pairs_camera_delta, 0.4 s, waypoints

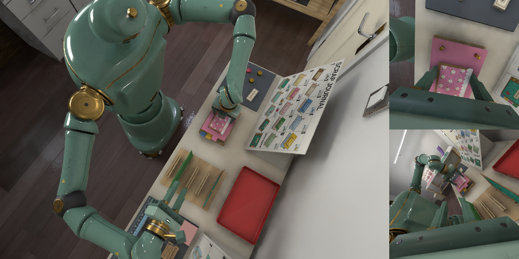R -48 191 673, 42 -70 58, 58 70 42, 30. L 128 -60 926, 0 30 96, 86 48 -15, 75. Base. Camera 920, 0 -31 -95

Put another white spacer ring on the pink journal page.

L: position x=+0 y=+2 z=+3 rotation rx=-0.1 ry=+0.1 rz=-0.1 grip=+15 | base forward=+0 left=+0 turn_left=+0.0
